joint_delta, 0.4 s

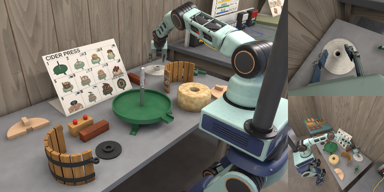R joints 11 74 -23 52 5 20 30, 773 -365 82, 45 -45 -77, -70 -71 0, 68. Torso joints 355. Base. Camera -253 772 671, 62 -61 -49, -70 -71 1

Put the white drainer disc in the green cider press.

R497529495496503478512500 B500500500
